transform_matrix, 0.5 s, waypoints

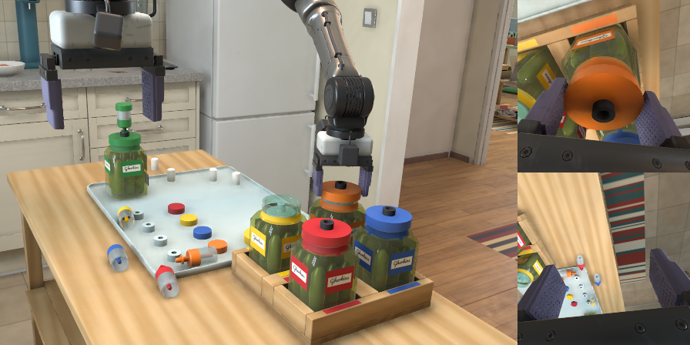R 518 10 1190, 0 0 -100, 0 -100 0, 94. L 327 495 968, 1 0 -100, 41 91 0, 77. Base. Camera 1127 -144 1330, -82 47 -32, 49 87 4
right matrix: 1.000 -0.001 0.001 0.518 -0.001 -1.000 0.000 0.010 0.001 0.000 -1.000 1.190; gripper: 0.094
left matrix: -0.911 0.412 0.008 0.327 0.412 0.911 -0.002 0.495 -0.008 0.001 -1.000 0.968; gripper: 0.077
base: 0.000 0.000 0.000

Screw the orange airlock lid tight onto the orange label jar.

right matrix: 1.000 -0.001 0.000 0.518 -0.001 -1.000 -0.001 0.009 0.000 0.001 -1.000 1.190
left matrix: 0.033 0.999 0.001 0.328 0.999 -0.033 -0.008 0.494 -0.008 0.001 -1.000 0.966; gripper: 0.072
